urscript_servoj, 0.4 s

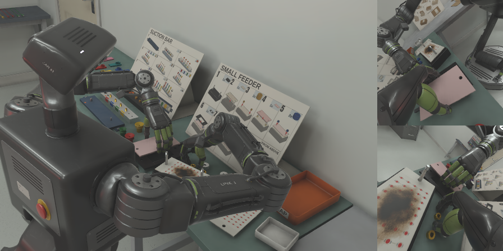R joints 77 23 -82 84 99 -60 -37, 483 23 817, 0 1 -100, -1 100 1, 31, tips 15 24 124, 24 69 125, 6 70 125, -10 40 64, -21 39 58. L joints 76 49 -77 89 116 -79 -67, 451 180 844, -5 0 -100, 24 97 -1, 80, tips 15 0 125, 21 -95 126, 4 -95 126, -12 -95 122, -27 -91 108. Torso joints 319. Base. Camera -315 -624 1563, 66 56 -50, 67 -74 5
servoj([1.3378, 0.4057, -1.4316, 1.4615, 1.7275, -1.0424, -0.6443]) # right
rq_move(174) # right
set_thumb([0.015, 0.024, 0.124]) # right
set_index([0.024, 0.069, 0.125]) # right
set_middle([0.006, 0.070, 0.125]) # right
set_ring([-0.010, 0.040, 0.064]) # right
set_little([-0.021, 0.039, 0.058]) # right
servoj([1.3313, 0.8507, -1.3418, 1.5493, 2.0327, -1.3831, -1.1652]) # left
rq_move(44) # left
set_thumb([0.015, 0.000, 0.125]) # left
set_index([0.021, -0.095, 0.126]) # left
set_middle([0.004, -0.095, 0.126]) # left
set_ring([-0.012, -0.095, 0.122]) # left
set_little([-0.027, -0.091, 0.108]) # left
set_torso([0.319])
set_base([0.000, 0.000, 0.0000])

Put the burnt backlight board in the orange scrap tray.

servoj([1.3950, 0.4138, -1.3969, 1.4905, 1.7509, -1.0968, -0.5950]) # right
rq_move(173) # right
set_ring([-0.010, 0.040, 0.066]) # right
set_little([-0.021, 0.039, 0.060]) # right
servoj([1.3317, 0.8512, -1.3417, 1.5503, 2.0328, -1.3831, -1.1646]) # left
rq_move(84) # left
set_thumb([0.015, -0.013, 0.126]) # left
set_index([0.021, -0.088, 0.126]) # left
set_middle([0.004, -0.092, 0.126]) # left
set_ring([-0.012, -0.094, 0.122]) # left
set_base([0.000, 0.000, 0.0002])
